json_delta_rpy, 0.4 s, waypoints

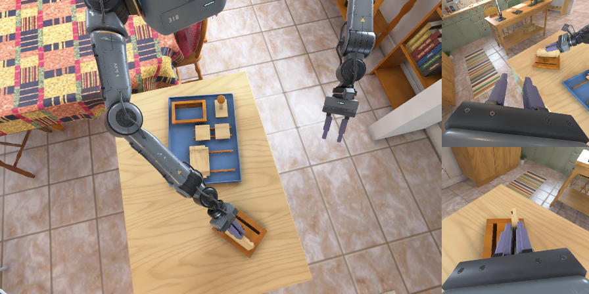R 799 -208 117, 82 22 -53, 42 -87 27, 11. L 675 195 338, 67 -58 -46, -74 -58 -34, 34. Base. Camera 738 -250 1079, -27 15 -95, 48 88 0

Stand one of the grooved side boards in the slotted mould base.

{"right": {"position": {"x": 1.5, "y": 1.4, "z": -6.3}, "rotation": {"roll": -0.2, "pitch": -0.3, "yaw": -0.3}, "grip": 0.00}, "left": {"position": {"x": 0.0, "y": -0.1, "z": 0.0}}, "base": {"forward": 0.0, "left": 0.1, "turn_left": 0.0}}
